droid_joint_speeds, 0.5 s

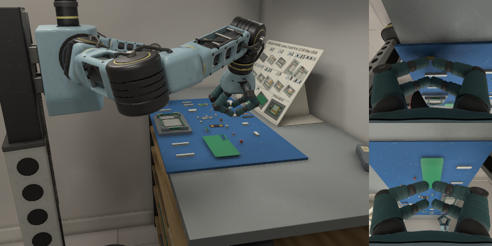R joints 75 84 -63 112 108 -89 -140, 418 -320 139, 7 33 -94, -98 19 0, 4, tips 19 -10 109, 19 10 109, -19 9 109, -19 -10 109. L joints 71 79 -81 110 -77 77 15, 405 292 17, -8 -33 -94, 97 -24 0, 4, tips 18 10 110, 19 -10 110, -19 -6 108, -19 6 108. Torso joints 649. Base. Camera 2 -1026 401, 35 88 -33, 93 -37 -1

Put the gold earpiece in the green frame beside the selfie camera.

[0.00, 0.00, 0.00, 0.00, 0.00, 0.00, 0.00, 0.97, 0.000, 0.000, 0.000, 0.000, 0.000, 0.000, 0.000, 0.000, 0.000, 0.000, 0.000, 0.000, 0.07, 0.01, 0.08, 0.03, 0.06, 0.12, 0.05, 1.00, 0.000, 0.000, 0.000, 0.000, 0.000, 0.000, 0.000, 0.000, 0.000, 0.000, 0.000, 0.000, 0.000, 0.000, 0.000, 0.000]
